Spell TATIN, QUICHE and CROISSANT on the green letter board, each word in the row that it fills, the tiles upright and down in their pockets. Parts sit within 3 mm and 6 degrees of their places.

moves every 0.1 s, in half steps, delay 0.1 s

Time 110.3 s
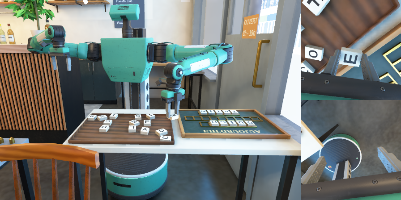C517 R365548559500600500409500542110e299513620 L527594487500600500578500562043e599523542

L580498500500448500500
L580498500500448500500
L578500502500448500500
L578504502500448500500
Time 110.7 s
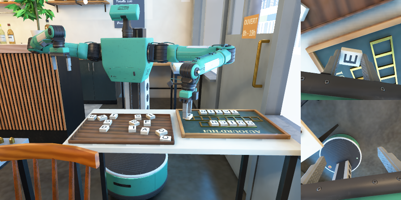C517 R365548559500600500409500542110e299513620 L547594486499600500542500591043e608525556

L576508501500450500500
L567512500500456500500
L552514500499466498500
L534514502499478498500
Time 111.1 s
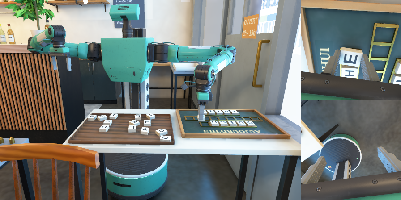C517 R365548559500600500409500542110e299513620 L561596486499600500513500599043e611526563

L520512502500488500500
L509506501500494500500
hold
hold
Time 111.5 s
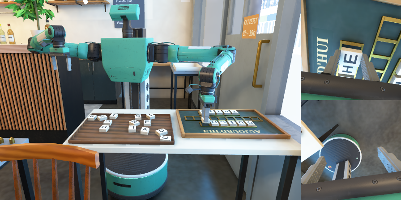C517 R365548559500600500409500542110e299513620 L564598486500600500504500600043e612527565

hold
hold
L499496503
L497496503
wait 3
L500504500
